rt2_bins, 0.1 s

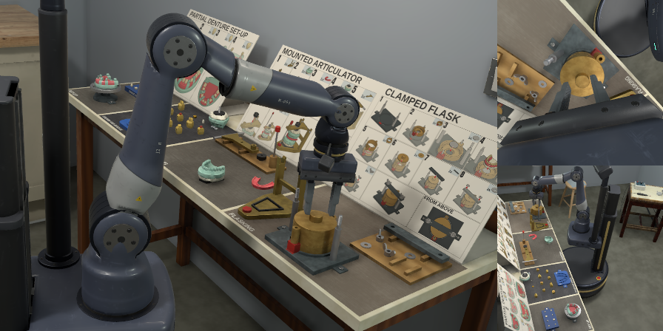R 469 -2 99, -1 -1 -100, -99 16 1, 40. Base. Camera -8 -1063 690, 26 88 -41, 97 -24 10

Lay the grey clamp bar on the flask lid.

0 141 126 132 128 128 137 169 128 128 128
